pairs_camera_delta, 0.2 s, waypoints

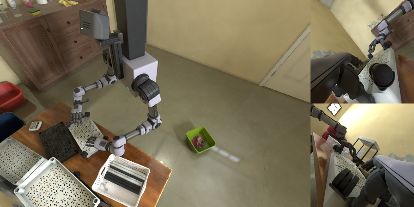R -612 143 1179, 10 97 23, 25 20 -95, 96, tips 15 -13 123, 26 106 124, 5 106 125, -16 106 122, -39 101 104. L -440 296 1068, -64 33 70, 70 63 35, 96, tips 15 13 123, 26 -105 124, 5 -106 125, -16 -106 122, -40 -102 103. Base. Camera 1426, 8 -64 -76

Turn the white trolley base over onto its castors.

R: position x=+4 y=+0 z=-5 rotation rx=-0.6 ry=-0.7 rz=+0.6 thumb thumb_x=+0 thumb_y=+0 thumb_z=+0 index index_x=+0 index_y=-1 index_z=+0 middle middle_x=+0 middle_y=+0 middle_z=+0 ring ring_x=+0 ring_y=+0 ring_z=+0 little little_x=+0 little_y=+1 little_z=-1 | L: position x=-1 y=-5 z=-1 rotation rx=-0.5 ry=-0.5 rz=+0.3 thumb thumb_x=+0 thumb_y=-1 thumb_z=+0 | base forward=+0 left=+0 turn_left=+0.0
